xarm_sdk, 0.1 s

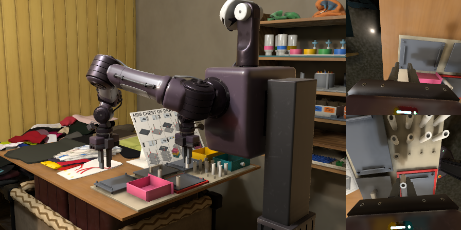R 460 -145 82, 0 0 -100, -100 0 0, 15. L 567 217 116, 0 0 -100, 0 -100 0, 22. Base. Camera -620 990 554, 71 -69 -17, -70 -72 0
right.set_servo_cartesian([459.9, -144.9, 82.4, 179.8, -0.3, -90.0])
right.set_gripper_position(116)
left.set_servo_cartesian([566.6, 216.7, 116.1, -179.9, 0.1, -0.2])
left.set_gripper_position(172)
base.move(0.0, 0.0, 0.0)

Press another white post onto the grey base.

right.set_servo_cartesian([464.1, -133.3, 79.8, 179.9, -0.2, -90.1])
right.set_gripper_position(1)
left.set_servo_cartesian([566.3, 216.2, 116.4, -179.9, 0.0, -0.2])
